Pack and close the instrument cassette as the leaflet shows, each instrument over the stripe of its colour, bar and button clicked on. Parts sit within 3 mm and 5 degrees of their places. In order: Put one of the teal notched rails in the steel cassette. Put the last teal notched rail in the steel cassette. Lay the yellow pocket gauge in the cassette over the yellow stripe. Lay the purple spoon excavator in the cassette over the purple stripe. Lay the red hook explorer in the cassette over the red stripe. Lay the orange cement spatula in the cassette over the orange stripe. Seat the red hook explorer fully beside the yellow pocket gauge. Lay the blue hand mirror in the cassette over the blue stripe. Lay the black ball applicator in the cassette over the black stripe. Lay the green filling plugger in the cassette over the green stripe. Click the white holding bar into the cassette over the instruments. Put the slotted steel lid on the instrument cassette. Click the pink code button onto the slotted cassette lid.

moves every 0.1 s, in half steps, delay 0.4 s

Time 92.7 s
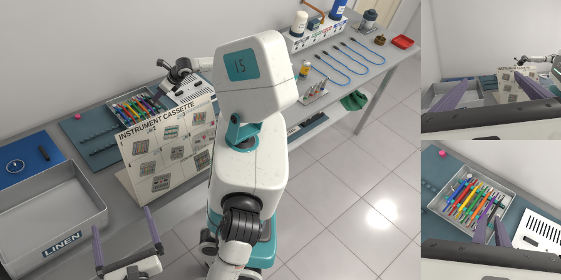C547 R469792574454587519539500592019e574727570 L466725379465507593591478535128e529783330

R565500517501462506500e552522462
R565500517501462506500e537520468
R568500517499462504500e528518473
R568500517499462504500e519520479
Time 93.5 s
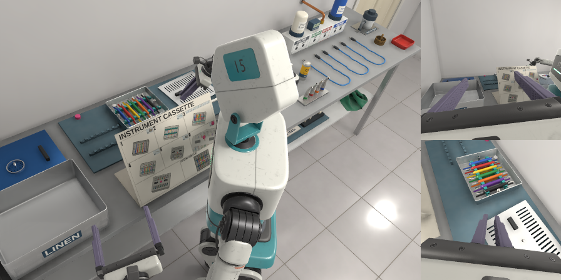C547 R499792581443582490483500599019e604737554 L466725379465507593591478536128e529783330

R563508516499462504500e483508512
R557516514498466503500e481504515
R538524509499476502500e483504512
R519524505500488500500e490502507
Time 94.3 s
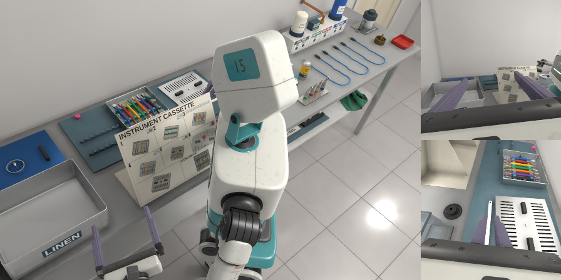C547 R525794588450576459437500578019e602741554 L466725379465507593591478536128e529783330

R500510500
R503522500
R503530500
R502530501
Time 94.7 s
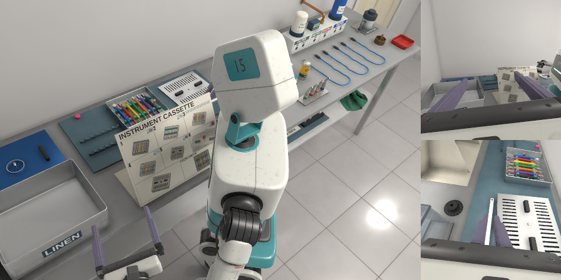C547 R527797588451576458435500576019e602741554 L466725379465507593591478536128e529783330

R502522501501498498500
R500514500
R500506500500500500500
R500502500
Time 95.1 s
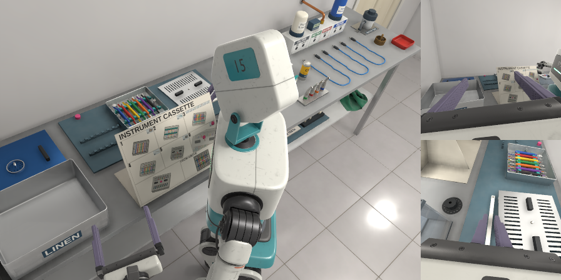C547 R527802588451576458435500576019e602742554 L466725379465507593591478536128e529783330

hold
R500500500500500500481
hold
hold
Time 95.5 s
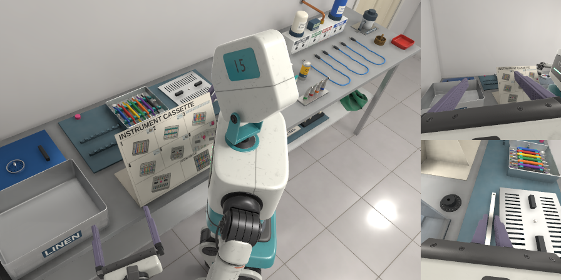C547 R527804588452577458434500575019e601742555 L466725379465507593591478536128e529783330

hold
hold
hold
hold
hold
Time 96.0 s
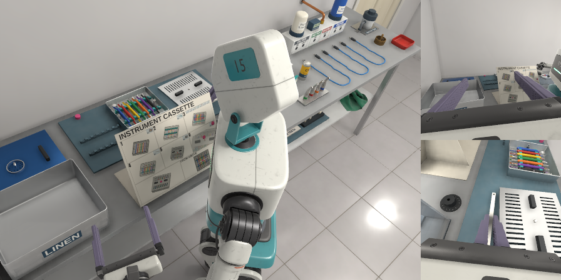C547 R527804588452577458434500575011e601742555 L466725379465507593591478536128e529783330

R500470500
R496442499e504490501
R478438493
R454448485
R429470478
R411490475
R405498473e463498525
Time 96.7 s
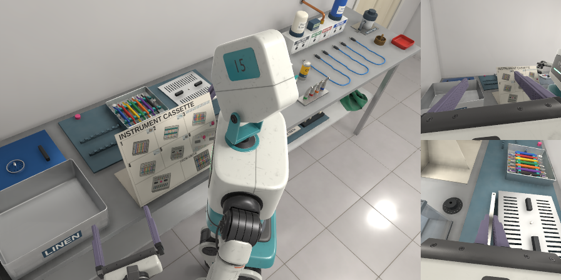C547 R527798588452577458434500575011e602741554 L466725379465507593591478536128e529783330

R405500473e458500526
R405500473e454492528
R405500473e448488528
R406500471
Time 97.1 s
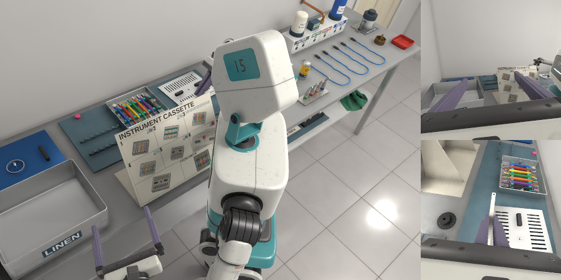C547 R515791585452577458434500575011e597738559 L466725379465507593591478536128e529783330

R405498473
R405498473
R405498473
R407500474
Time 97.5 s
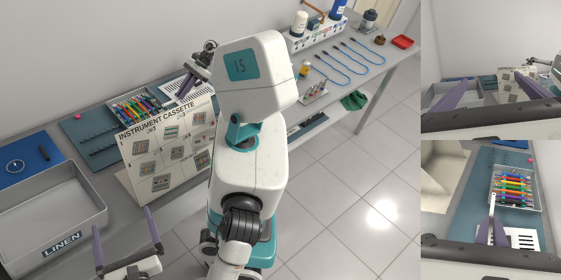C547 R491791577452577458434500575011e586737565 L466725379465507593591478536128e529783330

R408500475
R409502474
R417506474
R444512485
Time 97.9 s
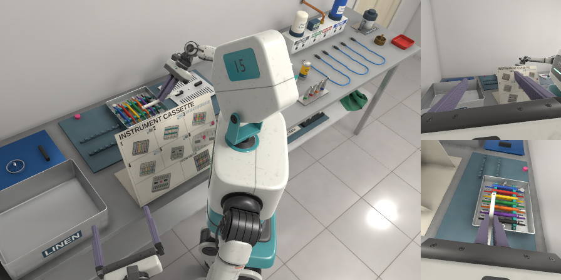C547 R470791571452577457434500575011e571730571 L466725379465507593591478536128e529783330

R472514494
R491510498
hold
hold
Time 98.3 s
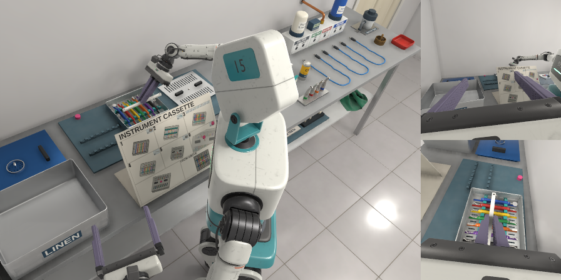C547 R452791566452577457434501575011e552721573 L466725379465507593591478536128e529783330

hold
R500504500500502500500
R500508500
R502510501
